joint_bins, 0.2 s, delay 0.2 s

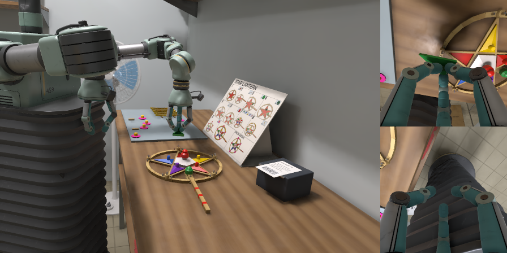R joints 99 19 -85 143 -113 107 62, 267 -61 149, 0 0 -100, -89 -46 0, 31, tips 0 -24 147, 20 12 146, -21 12 146. L joints 102 41 -106 110 -113 95 22, 469 192 102, 0 0 -100, 96 -29 0, 7, tips 0 11 146, 9 -6 145, -11 -6 145. Torso joints 309. Base. Camera 698 -838 418, -17 94 -28, 98 19 6

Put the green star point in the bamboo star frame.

128 128 128 128 128 128 128 56 128 128 128 128 128 128 128 128 128 120 122 127 123 122 123 137 0 128 128 128 128 128 128 128 128 128 128 128 128 128
